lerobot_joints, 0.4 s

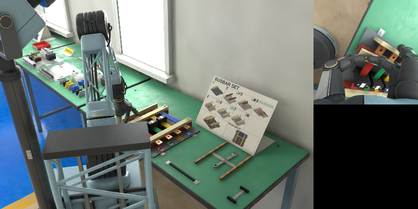R joints -2 32 -9 118 1 19 23, 675 -72 70, 18 -9 -98, 86 -46 20, 6, tips 0 -15 157, 30 96 175, 0 14 160, -30 101 174. Torso joints 481. Base. Camera -883 -93 1066, 86 -9 -49, -13 -99 -4
{"j1.pos": -2.3, "j2.pos": 32.3, "j3.pos": -8.5, "j4.pos": 118.3, "j5.pos": 0.7, "j6.pos": 18.9, "j7.pos": 23.0, "grip.pos": 4, "thumb_x.pos": 0.0, "thumb_y.pos": -15.0, "thumb_z.pos": 157.2, "index_x.pos": 30.3, "index_y.pos": 96.0, "index_z.pos": 175.5, "middle_x.pos": 0.0, "middle_y.pos": 14.2, "middle_z.pos": 160.4, "ring_x.pos": -30.3, "ring_y.pos": 101.0, "ring_z.pos": 174.1, "t1.pos": 480.6, "forward.pos": 0.0, "left.pos": 0.0, "turn_left.pos": 0.0}

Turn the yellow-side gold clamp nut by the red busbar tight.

{"j1.pos": -17.2, "j2.pos": 36.1, "j3.pos": -24.1, "j4.pos": 115.1, "j5.pos": 8.9, "j6.pos": 25.8, "j7.pos": 51.6, "grip.pos": 0, "thumb_x.pos": 0.0, "thumb_y.pos": -10.5, "thumb_z.pos": 154.4, "index_x.pos": 30.3, "index_y.pos": 94.0, "index_z.pos": 176.5, "middle_x.pos": 0.0, "middle_y.pos": 4.1, "middle_z.pos": 155.2, "ring_x.pos": -30.3, "ring_y.pos": 100.6, "ring_z.pos": 174.4, "t1.pos": 480.5, "forward.pos": 0.0, "left.pos": 0.0, "turn_left.pos": 0.0}
